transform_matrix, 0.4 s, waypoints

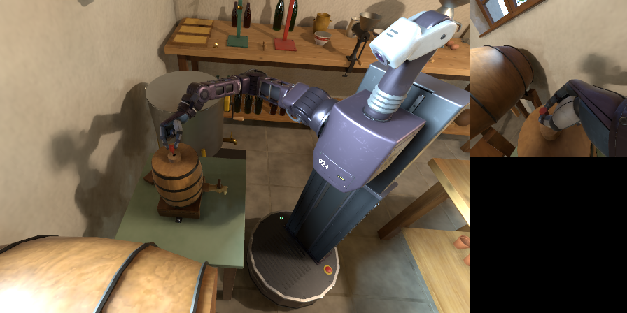R 453 -367 317, 37 73 -57, 88 -47 -3, 4, tips 13 28 104, 13 51 105, 6 38 53, -8 35 47, -18 35 43. Base. Camera 606 152 841, -42 -52 -74, -81 58 5
matrix: 0.295 0.880 0.373 0.453 0.492 -0.475 0.730 -0.367 0.819 -0.032 -0.573 0.317; gripper: 0.004; thumb: 0.013 0.028 0.104; index: 0.013 0.051 0.105; middle: 0.006 0.038 0.053; ring: -0.008 0.035 0.047; little: -0.018 0.035 0.043
base: 0.000 0.000 0.000

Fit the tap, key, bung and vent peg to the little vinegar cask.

matrix: 0.289 0.880 0.378 0.453 0.495 -0.475 0.727 -0.367 0.819 -0.023 -0.573 0.308; gripper: 0.000; thumb: 0.016 0.041 0.100; index: 0.015 0.040 0.101; middle: 0.006 0.037 0.054; ring: -0.009 0.036 0.046; little: -0.018 0.034 0.043
